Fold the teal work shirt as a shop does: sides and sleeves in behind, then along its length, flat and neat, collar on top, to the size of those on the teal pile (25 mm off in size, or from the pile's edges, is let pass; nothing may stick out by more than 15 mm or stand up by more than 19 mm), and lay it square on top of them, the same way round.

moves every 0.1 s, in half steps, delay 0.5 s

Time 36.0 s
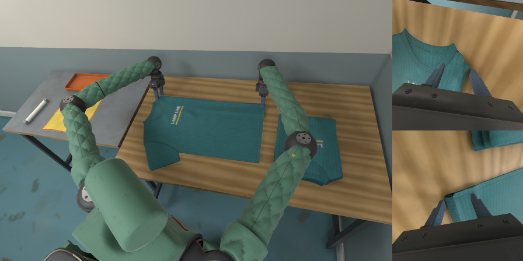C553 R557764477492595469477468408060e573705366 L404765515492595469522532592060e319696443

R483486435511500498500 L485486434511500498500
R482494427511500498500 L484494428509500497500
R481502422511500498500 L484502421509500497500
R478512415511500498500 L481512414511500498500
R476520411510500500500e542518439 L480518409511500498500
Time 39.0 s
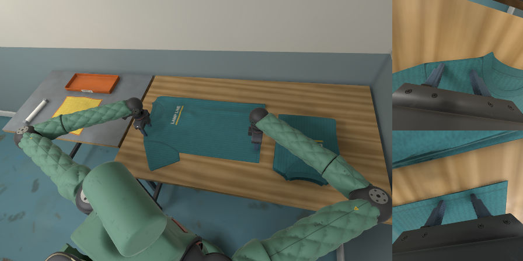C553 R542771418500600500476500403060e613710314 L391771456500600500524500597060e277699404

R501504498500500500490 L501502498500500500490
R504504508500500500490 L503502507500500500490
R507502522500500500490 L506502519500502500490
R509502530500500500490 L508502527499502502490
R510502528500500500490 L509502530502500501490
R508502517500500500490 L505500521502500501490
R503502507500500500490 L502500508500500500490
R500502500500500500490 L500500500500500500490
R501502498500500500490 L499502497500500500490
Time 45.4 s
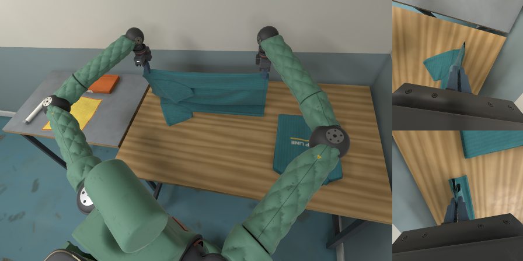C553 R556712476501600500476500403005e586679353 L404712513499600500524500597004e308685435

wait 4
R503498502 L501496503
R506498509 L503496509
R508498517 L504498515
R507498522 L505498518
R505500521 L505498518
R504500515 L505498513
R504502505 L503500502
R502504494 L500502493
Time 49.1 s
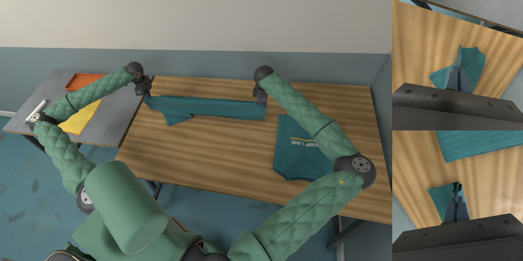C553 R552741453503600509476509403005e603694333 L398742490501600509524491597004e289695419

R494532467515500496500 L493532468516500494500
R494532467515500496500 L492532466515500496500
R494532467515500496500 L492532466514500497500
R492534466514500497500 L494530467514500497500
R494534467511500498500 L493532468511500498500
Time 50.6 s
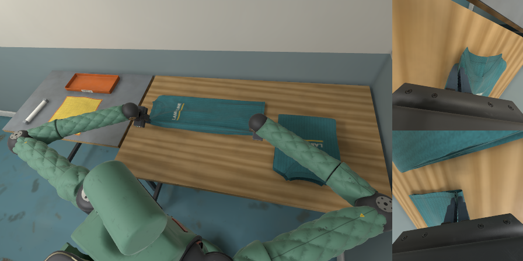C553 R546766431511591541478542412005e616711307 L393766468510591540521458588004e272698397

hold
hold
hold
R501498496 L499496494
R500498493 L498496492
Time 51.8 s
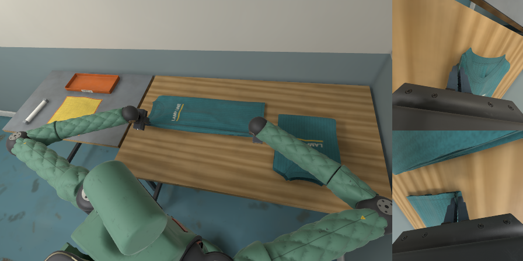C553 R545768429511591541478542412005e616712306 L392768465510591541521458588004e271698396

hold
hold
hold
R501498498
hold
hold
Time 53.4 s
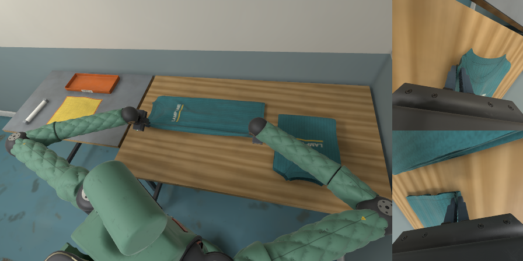C553 R545768428511591541478542412011e616712305 L392768464510591540521458588020e271698395

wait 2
R501492496502500501506 L501490496500500500506
R499484494 L501482496
R498476496 L503474495
R495470497 L505468496
R491466496e495484514 L513462499
R485462497500504500500e494482520 L520458499500504500500e513502523
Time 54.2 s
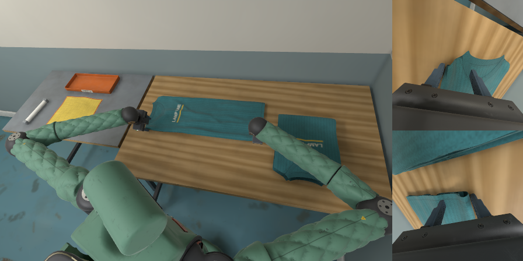C553 R545768428511591540478542412060e616712305 L392768464509591541522458588060e271698395

R477458501498514503500e489482534 L530456501498514503500e521506533
R471460504495522507500e484486545 L537458506495522507500
R464458510495528507500 L548458511495528507500
R458462512494530508500 L557462512495532507500
R454466515494532508500 L559468513496532509500
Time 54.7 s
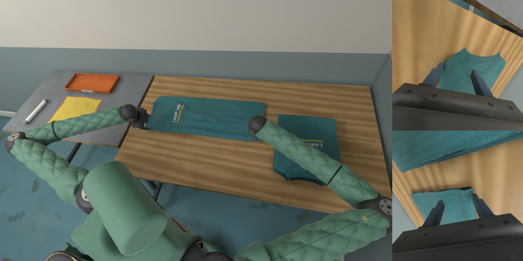C553 R544762427510591541478542412066e616709305 L393762464509591541522458588066e271698395

R448470516496532509500 L563470514496530509500
R447476517496530509500 L565476515496530509500
R446480519494530508500 L564480517495532507500
R446484519494532508500 L562484516495532507500e560488561
R443486519494532508500 L564486517494530508500e564486563
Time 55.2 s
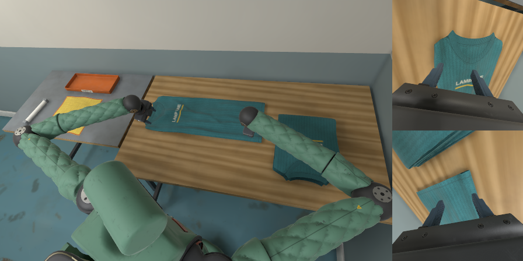C553 R536753430513592536460538417066e613705316 L403752466513593535540463584066e277698405

R445488521497530508500 L565488518496530509500e570486564
R446492519497530508500 L564492517497530508500
R443492519494530508500 L565494515495532507500
R445496521494530508500e452510559 L564496517494530508500
R445500521496530509500e452506557 L562498518494530508500
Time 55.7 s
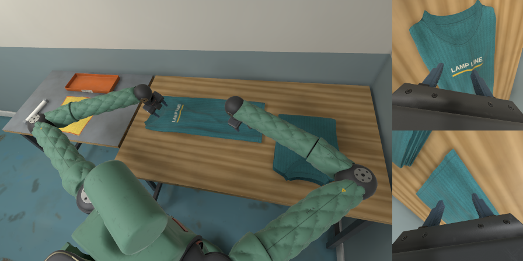C553 R523747435515595527435530430066e604704332 L419747471514595528564470570066e290696420

R445502521496530509500e451512554 L562500518497530508500
R445504521494532508500 L564502517497532508500
R445504521495530507500 L564502517495530507500
R444508522497530508500 L564508517494530508500
R445510521496530509500 L561510517494530508500
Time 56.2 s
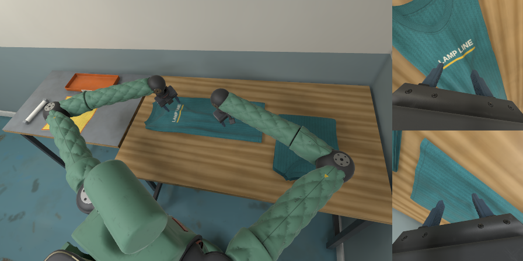C553 R508746441514597518417522449066e593705346 L436746476513597519583479551066e306693434

R445514521496532509500 L562512516496532509500
R445516521496532509500 L561514517497532508500e580498535
R448520520496530509500e451526537 L559518516497530508500e580502532
R449524518494530508500 L558520515495530507500e581510531
R455526516495528507500 L553526512495528507500e574516526
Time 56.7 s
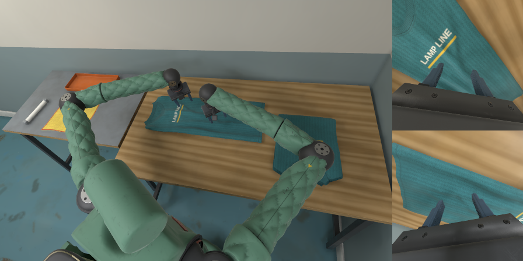C553 R494748447512599511405514473066e582708358 L452748481511599511595487528066e323692445

R457532514497528508500 L547528513495528507500e574512523
R466532511497526508500 L539530510497526508500
R474528506498522506500 L533528505498522506500
R482524505498516503500 L523526501498516503500
R484522502499510502500 L514524500499510502500
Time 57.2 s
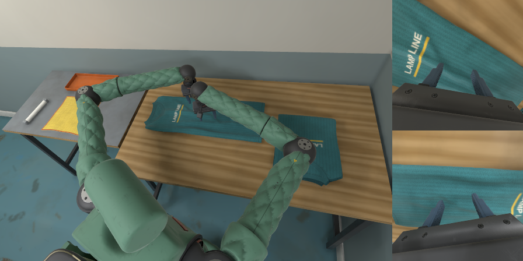C553 R480753453506600503400506500066e571713367 L467753486505600505600495501066e341691453

R488518499499504502500 L511520498
R497514498 L507514497
R501506498 L504506498
R501500498 L501500498
hold
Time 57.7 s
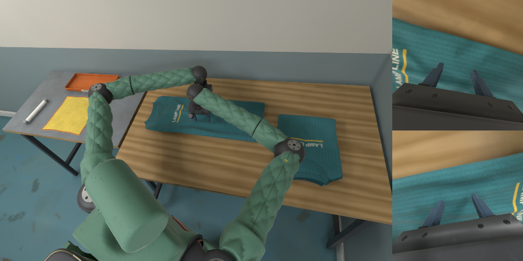C553 R472762456501600500402501521066e564721371 L477761489500600501598500480066e354694457

hold
R499498497 L499498497
R499506497 L499506497
R501514498 L499514497
R501522498 L501522498
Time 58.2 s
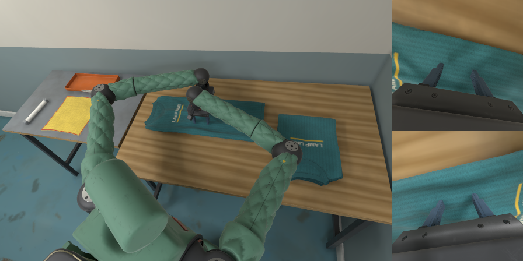C553 R471765456500600499403500523066e563723371 L478765489500600501598500478066e356695457

R501522498 L501524498
R501522496 L501522498
R501520496 L501518496
R501514496 L501514496
R501510498
R501506498 L499510497
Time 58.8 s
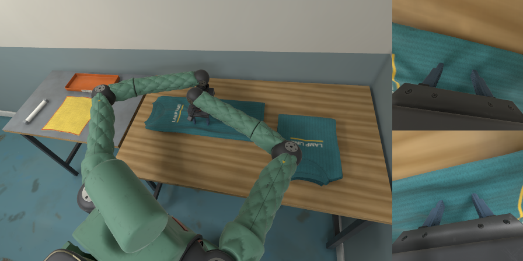C553 R471768456500600499403500522066e562725371 L478768489500600501598500478066e356697457

L499508497
L499506497
R499504497
hold
hold
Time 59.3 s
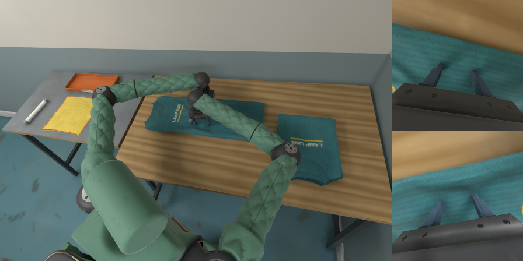C553 R471771456500600500403500522066e562726371 L478771489500600501598500478066e357699458

hold
R502504497500500500490 L501506496500500500490
R502504497500500500490 L501504496500500500490
R499502497500500500490 L499504497500500500490
R499502497500500500490 L499504497500500500490
R499502497500500500490 L499504497500500500490
R501502496502500501490 L501504496500500500490
R501504496502500501490 L501504496500500500490
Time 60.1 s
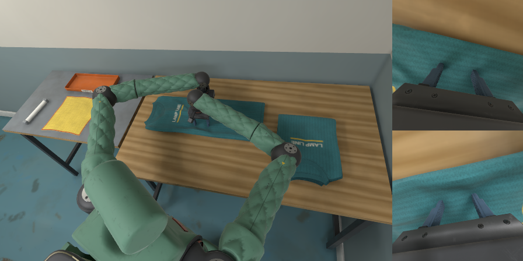C553 R471771456500600499403500522066e562726371 L478771489500600501598500478065e357699458

R502502497500500500490 L501502496500500500490
R499502497500500500490 L501504496500500500490
R499504497500500500490 L499504497500500500490
R499502497500500500490 L499504497500500500490
R501502498500500500490 L499504497500500500490
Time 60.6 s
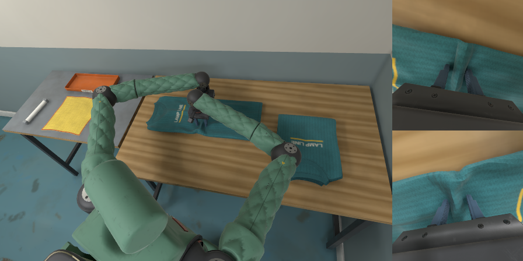C553 R471771456500600500403500522042e562727371 L478771489500600501598500478038e357699458

R501504498500500500490 L501504496500500500491
R499504497500500500493 L501504496500500500495
R499502497499500502495 L499504497499500502495
L499504497499500502495
R502504497500500500500
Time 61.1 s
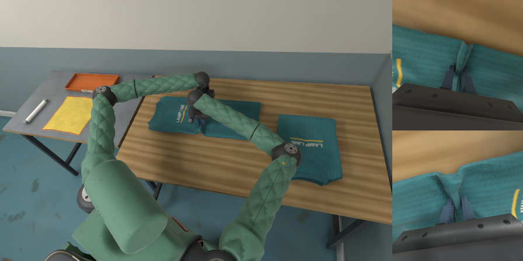C553 R471771456500600500403500522019e562727371 L478771489500600501598500478018e356699458

hold
hold
R499502497
hold
hold
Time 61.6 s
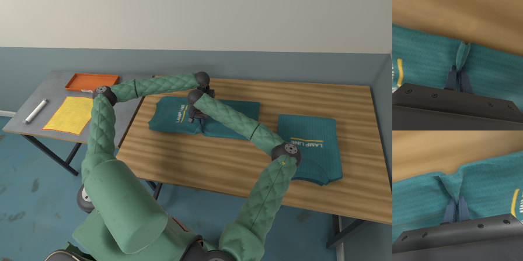C553 R471771456500600499403500522007e562727370 L478771489500600500598500478008e357699458

hold
hold
hold
R501504496
hold
hold
R499502497
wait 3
R499496497 L499496497
R501490496 L499490497500502500500
R501482496 L499482497
R501472496 L499472497
R501464496 L501464496
R499462494 L499460497
R501458496 L501456498
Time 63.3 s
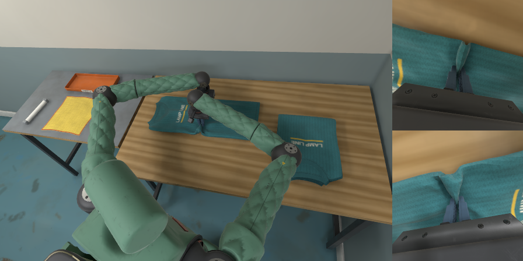C553 R471771456500600500403500522007e562727371 L478771489500600500598500478008e357699458

R499452497e492494504 L502452501e511484502
R499446497e494474508 L501446498e511480502
R499442497 L501440498e509478501
R502436497500502500500 L501438496
R499434497e495450511 L501434498
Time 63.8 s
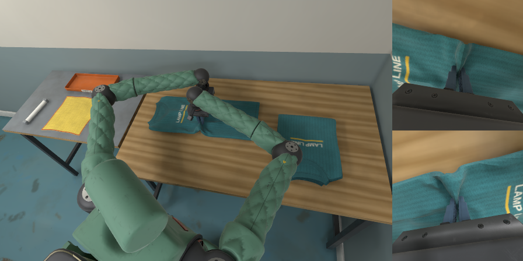C553 R471765456500600500403500522007e563724371 L478765489500600500597500477008e356697457

R499434497e498428511 L501434498
R501432498e496434509 L499432497
R501436496e492464509 L501436496
R499434497e489466509 L502432497
R499436497e495440504 L501436498e513490502
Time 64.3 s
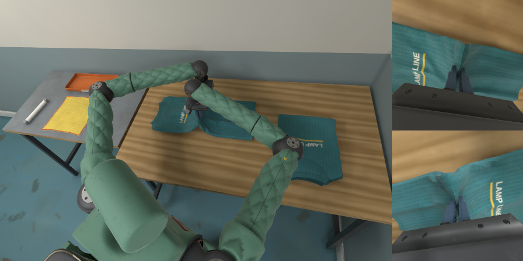C553 R471751456500600500403500523007e563717372 L478752489500600500597500477008e356691457

R501432498e496428502 L499432497e512484501
R502434497e493446503 L499436494
R501432496 L502430497
R501434496e491464503 L501434498
R499434497e491438499 L501434498
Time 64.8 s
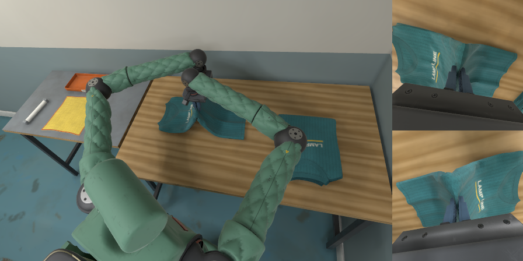C553 R470735456500600499403500523007e563702373 L478736489500600500597500477008e356684457

R499434497e488436499 L499434497
R501434496e488452499 L501432496
R501434496 L501434496
R501434498 L502434497
R501434498e481444499 L501434498
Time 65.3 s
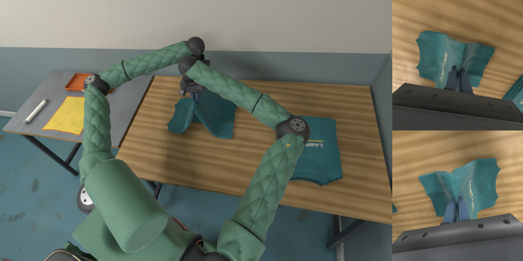C553 R471719456500600500403500523007e563686373 L478719489500600500597500477008e357678456

R499436497e483434493 L501434498
R501430496e483448496 L501432496
R499434494e481470504 L501434496
R502436497e481474504 L501436496
R501440498e479460498 L501440498
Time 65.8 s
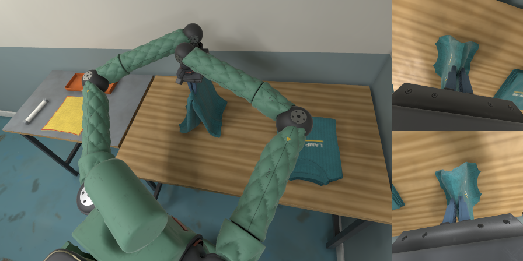C553 R471703456500600500403500523007e562673372 L478703489500600500597500477008e359671455

R499446497e480448494 L501444498e519478496
R499448494e482456495 L501448496e516466494
R499454494e483476500 L501452496e514460490
R501460496 L501460496e514470493
R501466498 L502464497
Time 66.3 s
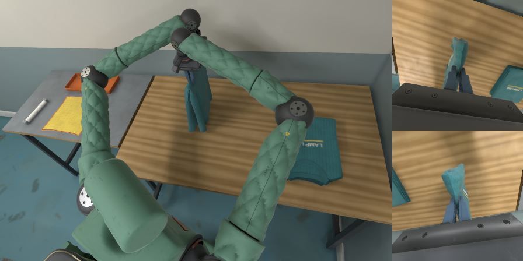C553 R471687456500600499403500523007e559658369 L478687489500600500597500477008e361665454

R501470498 L501470498
R499478497 L501476498
R501480496 L499480497
L499486494
hold
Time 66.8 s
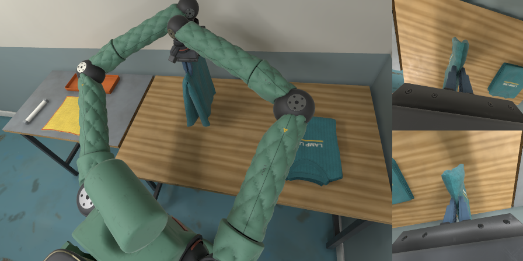C553 R470675456500600500403500523007e556647367 L478675489500600500597500477008e363655452

hold
hold
hold
hold
hold
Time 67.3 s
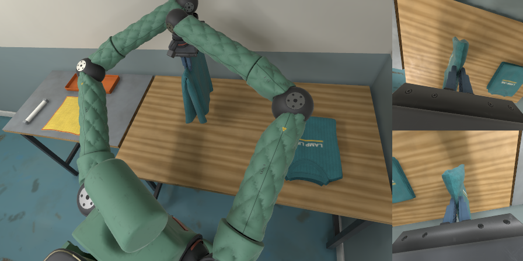C553 R470670456500600499403500523007e555645366 L478670490500600500597500477008e364653452

hold
hold
hold
hold
hold
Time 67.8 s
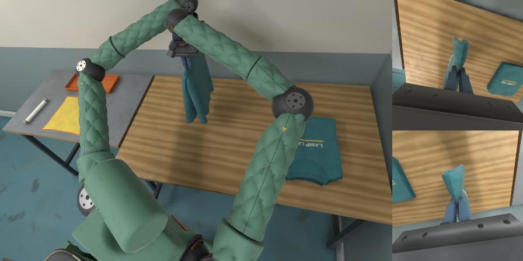C553 R471670456500600499403500523007e555645366 L478670490500600500597500477008e364653452

R504494491500498500500e496500502 L504496491500498500500
R508494484500496500500e502490494 L505494486500496500500
R512492479500494500500e508486488 L505492479500494500500e508494498
R514494473500494500500e511488488 L505492475500494500500e506484495
R514494469500492500500e515498489 L506492470501492498500e505478493
R518494466500490500500e520506489 L509494470501492498500e506484495
R520492463500490500500 L509494465500490500500
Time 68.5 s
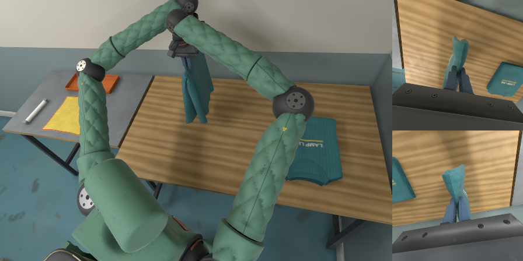C553 R471670455500600499403500522007e555644366 L478670489500600500598500478008e364653452

R524492461500490500500 L511492462500488500500
R528492456500488500500 L512492457500486500500
R531492451500486500500 L513492453500486500500
R533492448500484500500 L516492448500486500500
R536492444500482500500e541514472 L517490444500484500500e517490500
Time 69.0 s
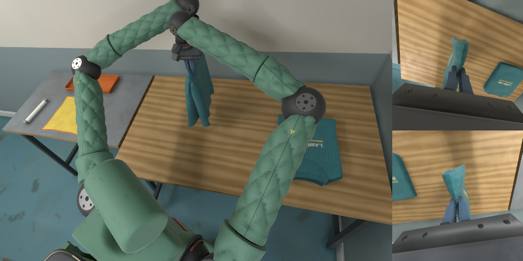C553 R475669449500600500401500515007e560640360 L480669483500600501599500484008e362648449

R541492440499482502500e543502462 L519490440500482500500e518486498
R543490437499482502500e540480448 L521490437500480500500
R547492435498480499500e542484446 L523492434500480500500
R548492436500480500500e543504454 L523492434500480500500
R550494437500478500500 L524492436500478500500
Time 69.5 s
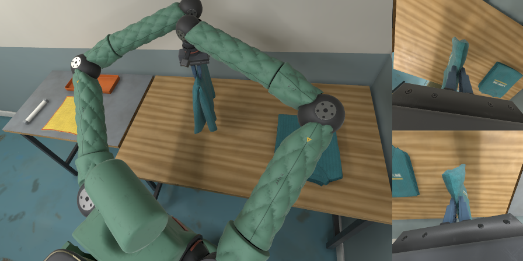C553 R482668438500600500400500503007e570641353 L483669472500600501600500497008e363646449

R552494438500478500500 L528494434497478501500
R553494440498478499500 L531494434497480501500
R553494440498480499500e544520453 L529494435500480500500e534482496
R552494441500480500500e538496437 L528494434500480500500e533478494
R553494440500480500500e538490429 L530494431500478500500e538480494
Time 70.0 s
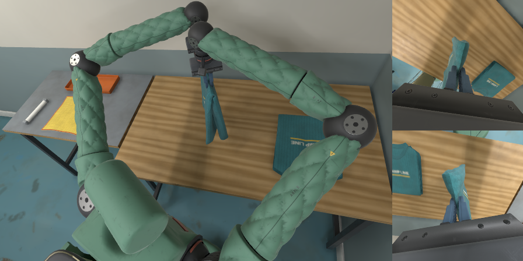C553 R494667422500600500401500486007e582638339 L488667456500600501599500514008e366641447

R556494439500480500500e539506435 L533496430500478500500e544482496
R555496443500480500500e540526448 L535496434500480500500e545482494
R559498446500478500500e540534448 L537498435500480500500e548482494
R560498447498478499500e537530445 L537498435500480500500e549482492
R560498447498480499500e532508432 L538496434500478500500e550480491
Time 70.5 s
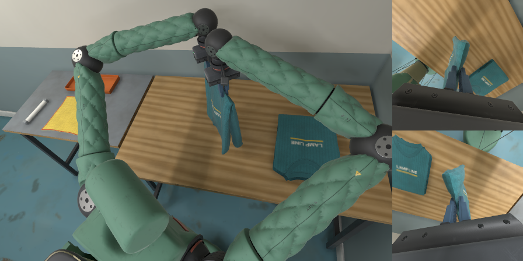C553 R508667408500600500405500468007e594641324 L496667440500600500595500532008e372636445

R558496447500480500500e528502427 L538496434500478500500e553480490
R558496447500480500500e529516433 L537496435500480500500e554480488
R558500450500480500500e531532444 L538498437498480499500e555482487
R560500451498480499500e530538445 L540500438498480499500e558482486
R562500452498478499500e527534443 L543502437500478500500e559482485
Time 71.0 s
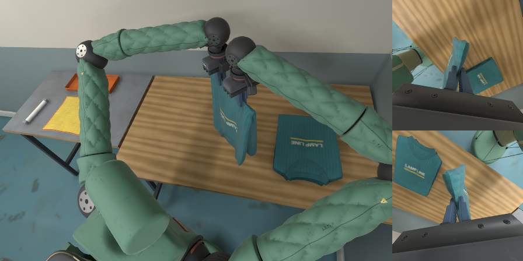C553 R523667394500600500413500451007e604644307 L505667424500600501587500549008e381629442

R560500454498478499500e519514433 L543502437500480500500e566492489
R562500452500478500500e516510426 L544500436500480500500e569498491
R560498454500480500500e515520435 L543500437501480498500e567496487
R561500457500480500500e517536444 L544502438501478498500e567490480
R563502458498480499500e518540449 L546502439498478499500e567486476
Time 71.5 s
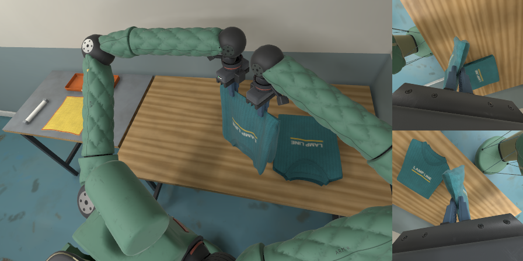C553 R538667381500600500423500436007e612647288 L516667407499600500577500564008e393622438

R564502459498480499500e516538448 L548502441498480499500e570484472
R564502459499480497500e513538449 L551502440500480500500e572484469
R564502459501478498500e512538447 L552502438500480500500e574486466
R564504459500478500500e509538448 L553502437498478499500e575490464
R563504461500480500500 L551504440499480497500e571492464
